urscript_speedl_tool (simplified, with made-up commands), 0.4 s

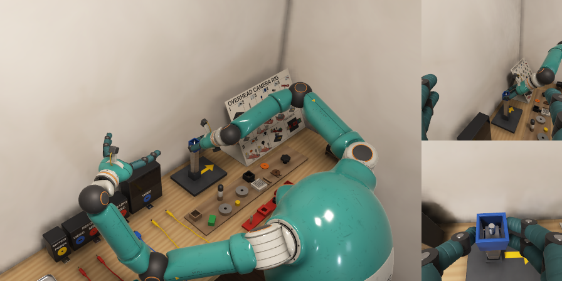R -37 1102 1358, -53 64 55, 71 -1 70, 29, tips 0 -23 145, 12 23 146, -12 23 146. L -210 824 1001, 26 7 96, 96 12 -27, 126, tips 0 75 145, 12 -74 147, -12 -74 147. Base. Camera 1297, 1 62 78, 100 -2 0

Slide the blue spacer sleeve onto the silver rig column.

right: speedl(in_tool([-0.081, -0.004, 0.068, 0.00, 0.00, 0.00]), a=5)
right: rq_move(227)
right: set_thumb([0.000, 0.000, 0.000])
right: set_index([0.000, 0.000, 0.000])
right: set_middle([0.000, 0.000, 0.000])
left: speedl(in_tool([0.000, 0.000, 0.000, 0.00, 0.00, 0.00]), a=5)
left: rq_move(0)
left: set_thumb([0.000, 0.000, 0.000])
left: set_index([0.000, 0.000, 0.000])
left: set_middle([0.000, 0.000, 0.000])
set_base([0.000, 0.000, 0.000])
